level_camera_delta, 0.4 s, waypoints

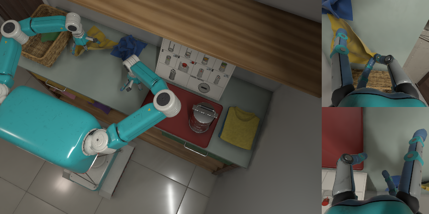R -136 1201 577, 1 100 1, -44 0 90, 52, tips 0 -33 123, 92 0 112, 0 33 123, -96 0 109. L -430 1161 782, -1 100 0, 45 0 -89, 0, tips 0 5 123, 79 0 121, 0 -8 123, -75 0 122. Base. Camera 1330, 0 94 34, 100 0 0

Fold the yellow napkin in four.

R500500500500500500499t500500500i504500496m500500500r500500500 L495461468499504500501t500473478i501500500m500538465r499500500
